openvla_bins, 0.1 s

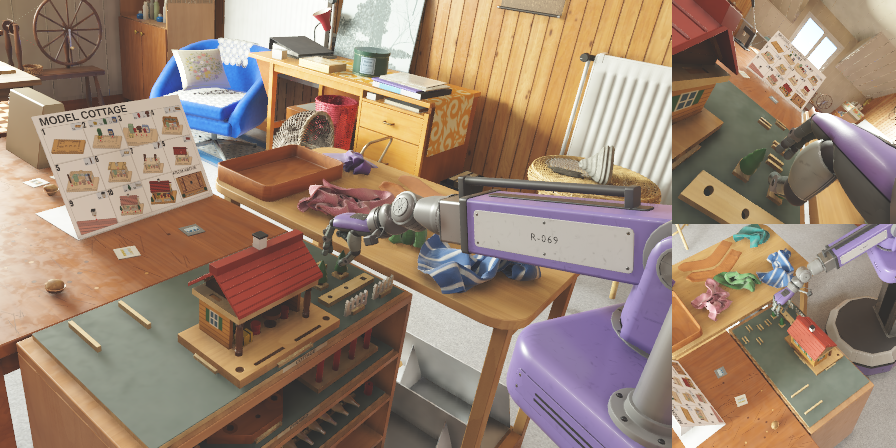R -2 68 1258, -31 76 57, -70 -59 41, 27, tips 15 27 122, 24 68 123, 7 69 123, -9 31 78, -18 32 70. Base. Camera 692, 10 -90 -43

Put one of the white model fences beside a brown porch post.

127 128 128 128 128 128 72 128 128 128 128 128 128 128 128 128 128 128 128 128 128 128 126 125 128
